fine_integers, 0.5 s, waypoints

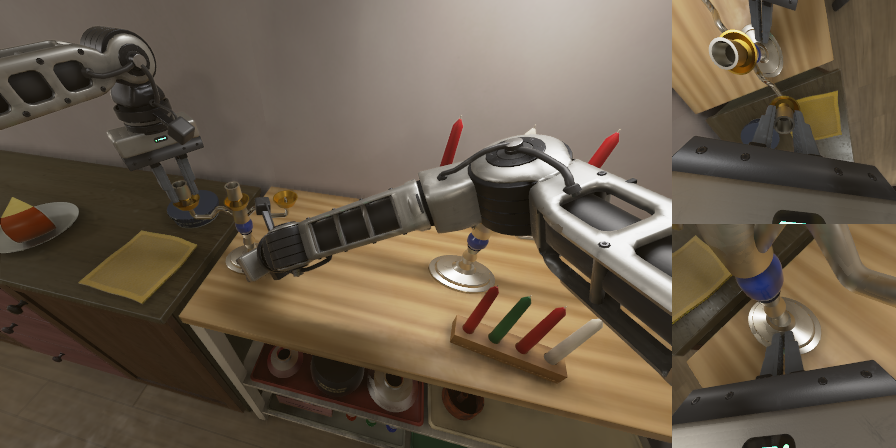R 511 121 32, 54 41 -74, 60 -80 0, 5. L 544 233 191, 0 0 -100, -61 79 0, 24. Base. Head -5 43. Camera 122 -7 480, 73 -6 -68, -8 -100 0
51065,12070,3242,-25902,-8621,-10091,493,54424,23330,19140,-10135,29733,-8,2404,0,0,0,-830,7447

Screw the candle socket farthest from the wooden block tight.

51071,12012,2653,-25967,-8613,-9971,745,54421,23335,19155,3163,31255,-2,3604,-5,-2,1,-826,7447
